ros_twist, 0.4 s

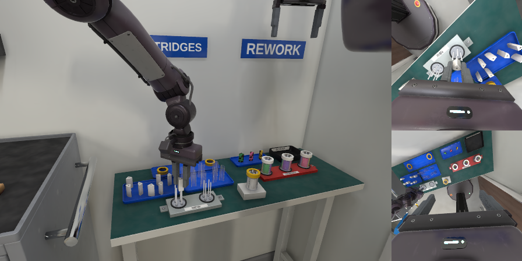R 443 30 496, 0 0 -100, 0 -100 0, 110. L 330 362 80, 0 1 -100, 53 85 0, 20. Base. Camera -216 367 439, 94 -8 -34, -8 -100 2

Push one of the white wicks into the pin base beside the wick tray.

right_twist: {linear: {x: 0.000, y: 0.000, z: 0.000}, angular: {x: 0.00, y: 0.00, z: 0.00}}
right_gripper: {position: 0.110}
left_twist: {linear: {x: 0.000, y: 0.000, z: -0.023}, angular: {x: 0.00, y: 0.00, z: 0.00}}
left_gripper: {position: 0.018}
cmd_vel: {linear: {x: 0.000, y: 0.000}, angular: {z: 0.000}}
